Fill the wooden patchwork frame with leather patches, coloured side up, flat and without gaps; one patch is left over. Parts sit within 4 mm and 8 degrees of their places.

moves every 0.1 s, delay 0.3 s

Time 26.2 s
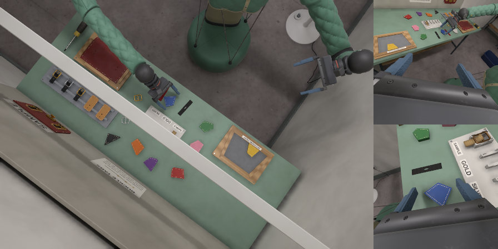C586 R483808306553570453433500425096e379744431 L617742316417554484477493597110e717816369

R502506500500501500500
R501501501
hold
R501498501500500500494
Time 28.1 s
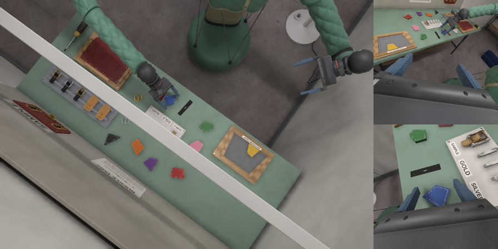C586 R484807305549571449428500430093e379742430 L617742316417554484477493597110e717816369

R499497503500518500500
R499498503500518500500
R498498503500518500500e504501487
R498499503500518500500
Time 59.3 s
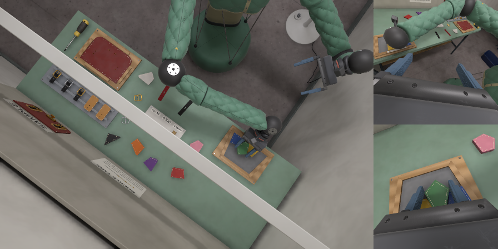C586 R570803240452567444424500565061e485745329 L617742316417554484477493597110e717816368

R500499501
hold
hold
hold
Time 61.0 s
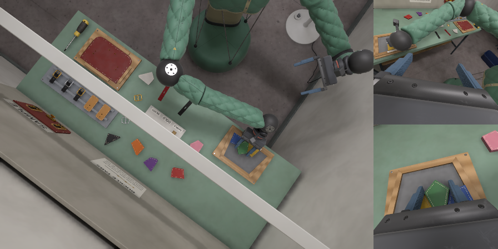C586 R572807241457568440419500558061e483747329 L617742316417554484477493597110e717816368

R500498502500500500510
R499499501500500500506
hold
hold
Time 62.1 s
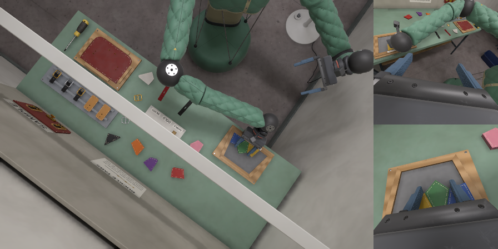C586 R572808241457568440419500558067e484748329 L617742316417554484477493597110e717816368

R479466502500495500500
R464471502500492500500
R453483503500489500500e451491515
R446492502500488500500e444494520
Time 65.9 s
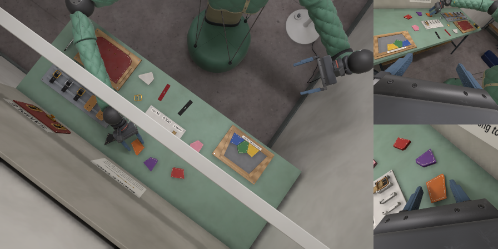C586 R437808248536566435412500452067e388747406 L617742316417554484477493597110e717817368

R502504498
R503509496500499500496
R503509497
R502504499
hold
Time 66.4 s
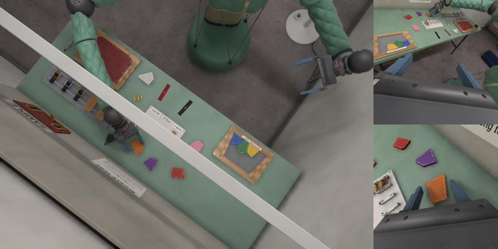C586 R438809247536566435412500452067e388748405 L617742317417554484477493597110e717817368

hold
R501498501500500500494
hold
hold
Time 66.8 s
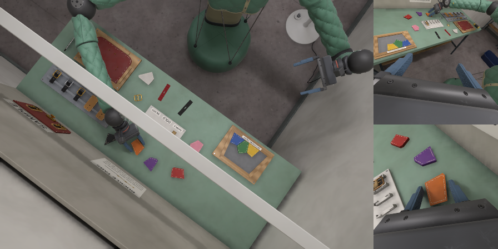C586 R438812247537566435413500451063e389749404 L617742316417554484477493597110e717817368

hold
R501498502500500501486
hold
R501497501
hold
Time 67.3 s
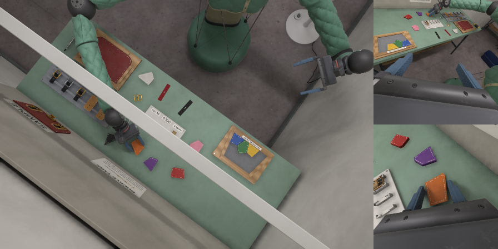C586 R438812247537566435413501451057e389749403 L617742316417554484477493597110e717817368

hold
hold
hold
R501491501500500500523
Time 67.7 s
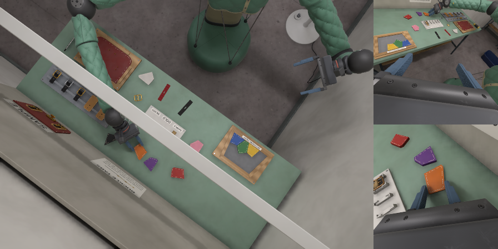C586 R439811247536567435413500451043e389749403 L617742316417554484477493597110e717817368

R501484500500500500524
R503479497
R505479494
R507488491499501500500
R507499491
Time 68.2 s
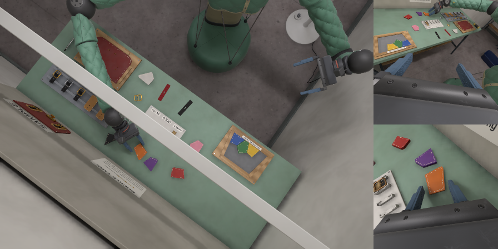C586 R438809247537567435413500451067e389748404 L617742316417554484477493597110e717817368

hold
hold
R500497501
hold
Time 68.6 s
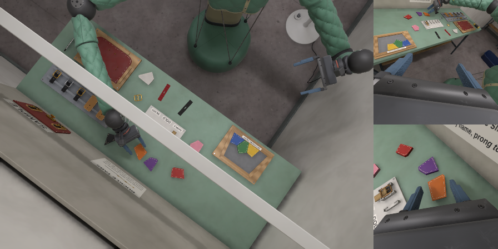C586 R441805243536566434412500452067e390747401 L617742316417554484477493597110e717817368

R502499500
R503504497
R504509495
R504512496
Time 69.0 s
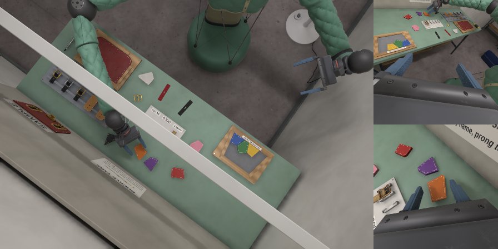C586 R441805243536566434412500452067e390747400 L617742317417554484477493597110e717817368

R503512498500500500496
R501507500
R500502501
hold
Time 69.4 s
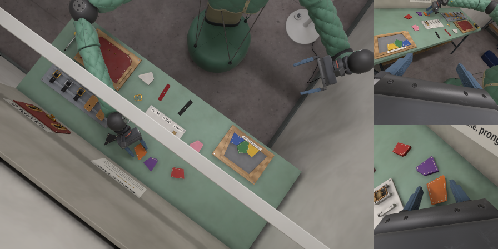C586 R442809241536566434412500452067e392748398 L617742316417554484477493597110e717817368

R501498501
R501498501500500500494
hold
R501498501500500500486
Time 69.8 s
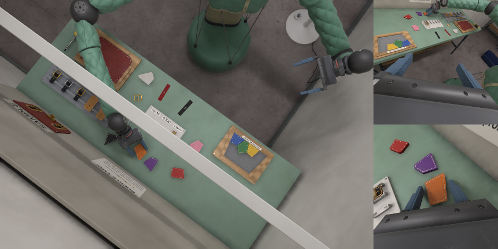C586 R442812241536566434412500452063e392750398 L617742316417554484477493597110e717817368

hold
hold
hold
hold
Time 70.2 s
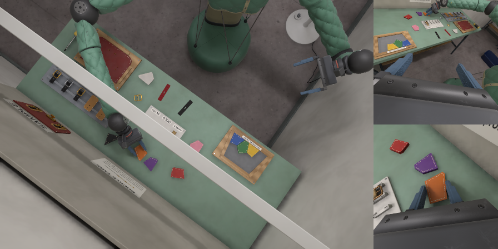C586 R442812241536566435412500452043e392750398 L617742316417554484477493597110e717817368

hold
hold
hold
R501492501500500500523
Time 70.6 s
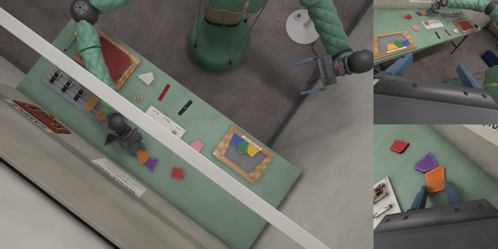C586 R442811241536566435412500452043e392750398 L617742316417554484477493597110e717817368

R501485500500500500524
R502478498500502500500
R504479495500503500500
R506488493e508494485
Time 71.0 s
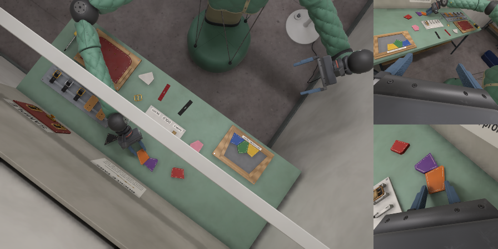C586 R442810240536566435412500452043e392749398 L617742316417554484477493597110e717817368

R506499492500502500500
R504502495
R502502499
hold
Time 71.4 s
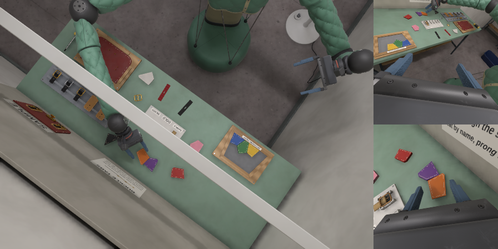C586 R444804238535566434411500454067e393746396 L617742316417554484477493597110e717816368

hold
hold
hold
R502504497
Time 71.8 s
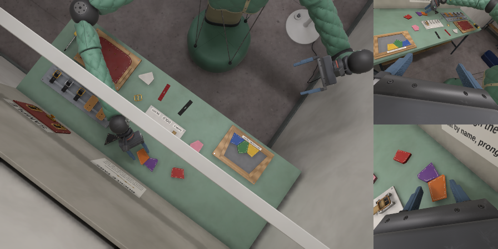C586 R444805237534566433411501455067e393745395 L617742316417554484477493597110e717816368

R504510494
R504513495
R503512497500500500496
R502507499
R501503501
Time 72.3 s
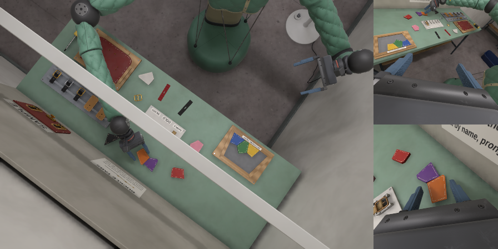C586 R445807235534566433411501455067e394747393 L617742316417554484477493597110e717816368

hold
R500498502499500501493
R501498501
R501498501500500500500
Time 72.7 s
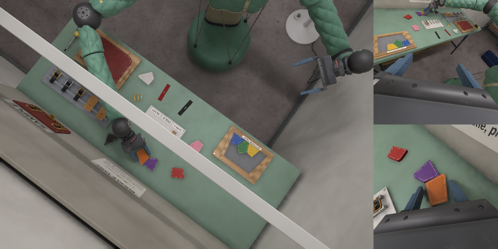C586 R445812234534566433411501455063e395748392 L617742316417554484477493597110e717816368

hold
R500498501500500500487
hold
hold
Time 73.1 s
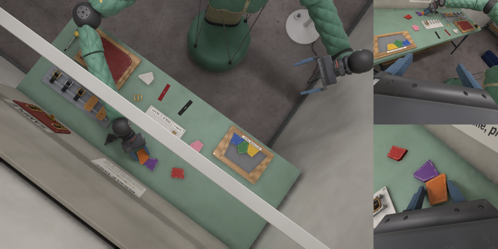C586 R445812234534566433411500455056e395748392 L617742316417554484477493597110e717816368

hold
hold
hold
R501491501500500500522
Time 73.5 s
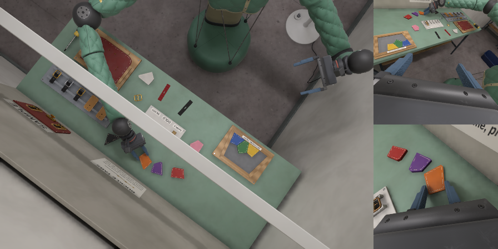C586 R445812234534566433411500455043e395748392 L617742316417554484477493597110e717816368

R501484500500500500524
R503479497
R505479494
R506488492
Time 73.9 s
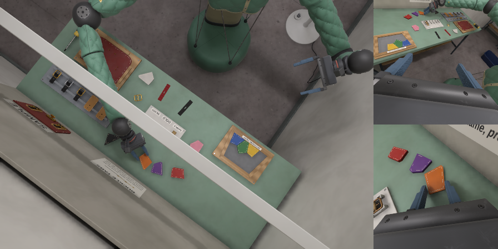C586 R445810234534566433411500455055e395748392 L617742316417554484477493597110e717816368

R505498492
R504503495
hold
hold
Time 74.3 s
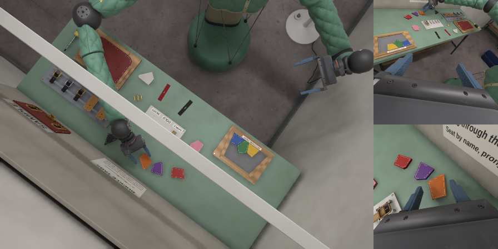C586 R447804231534566433411500455067e396746390 L617742316417554484477493597110e717816368

hold
hold
R502503498500496500497
R504508495500493500495
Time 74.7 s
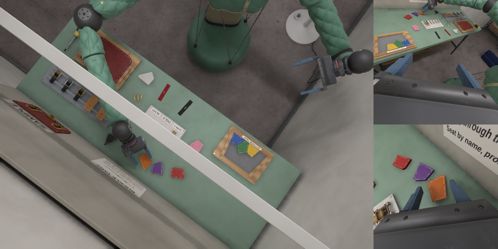C586 R447805230534566433411500455067e397746389 L617742316417554484477493597110e717816368

R504513495500492500500
R503513497499494500500
R502509499
R501502500500499500500
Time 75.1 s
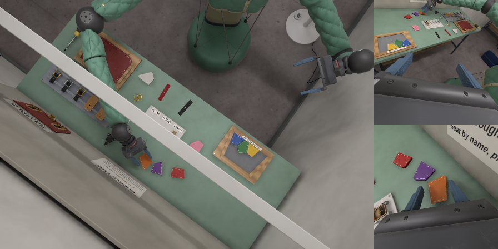C586 R448808229538566436414500449062e398749387 L617742316417554484477493597110e717816368

hold
hold
hold
R500499501499500500495
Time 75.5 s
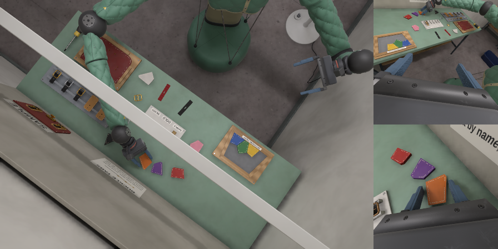C586 R449811228541566437416500446062e399753385 L617742316417554484477493597110e717816368

hold
R500498502500500500500
R501497501
R501498501500500500486
hold
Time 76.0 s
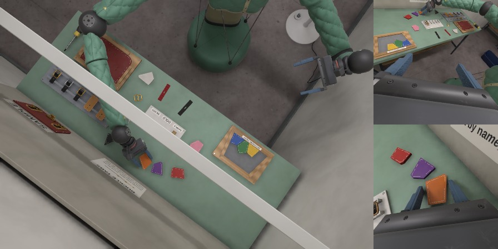C586 R449812228541566437416500446058e399754385 L617742316417554484477493597110e717816368

hold
hold
hold
hold
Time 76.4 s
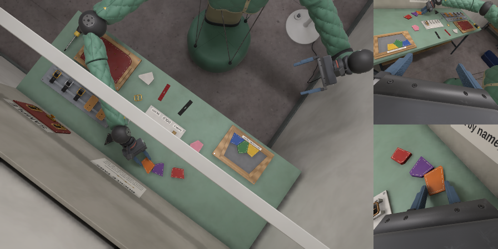C586 R449812228541566437416500446043e399754385 L617742316417554484477493597110e717816368

hold
hold
R500497501
hold
R500498501
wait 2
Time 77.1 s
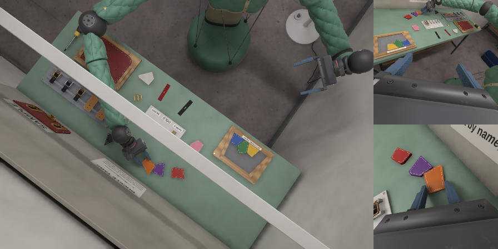C586 R449811228541566437416500446043e399754385 L617742316417554484477493597110e717816368

R501491501500500500523
R501483501500500500524e504494494
R503478498500499500500
R506480495500498500500
R508489492500497500500
R506500492
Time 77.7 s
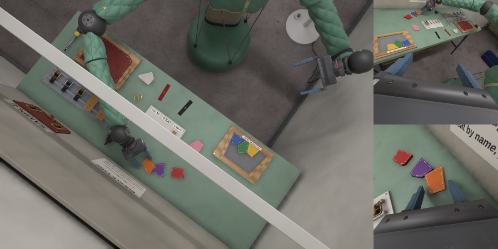C586 R449810228541566437416500446060e399752386 L617742316417554484477493597110e717816368

R503504495
R502500499
hold
hold
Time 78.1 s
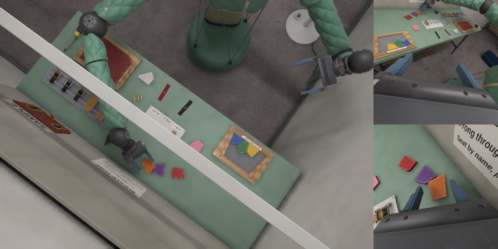C586 R451805225543566438418500443067e402751382 L617742316417554484477493597110e717816368

R504500497499504500500
R507503492500508500500
R509504489500511500500
R508505488500512501500
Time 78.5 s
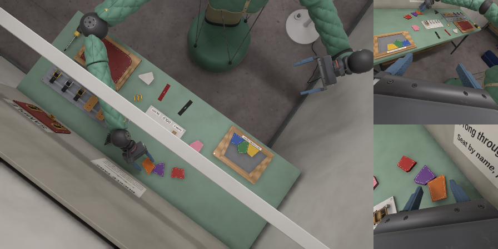C586 R451805224543566438418500443067e402751382 L617742316417554484477493597110e717816368

R507508491500510501500
R505510494500507500500
R502508497
R501503499
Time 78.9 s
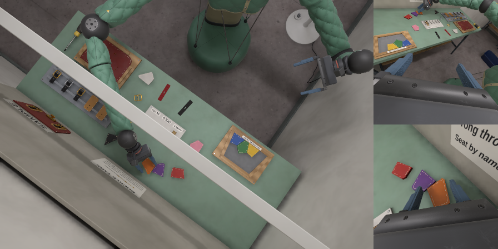C586 R454808220534566433411500455067e405747378 L617742316417554484477493597110e717816368

R500502501
hold
R500502501500500501500
R500501501500500501495
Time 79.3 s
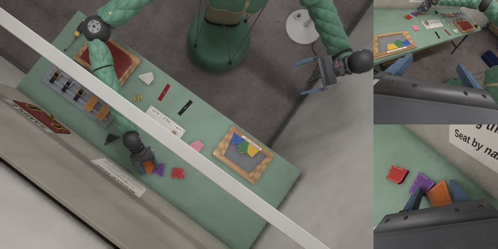C586 R456811218530566431408501461067e406746376 L617742316417554484477493597110e717816368

hold
hold
R500502502
R500502502500500501486
hold
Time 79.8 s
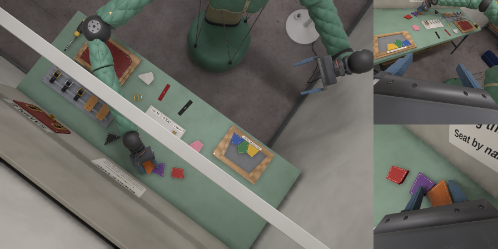C586 R456811218530565431408501461062e407747376 L617742316417554484477493597110e717816368

hold
hold
R500495501501500501523
R500488502500500501526
R500480503500502501500e503490497
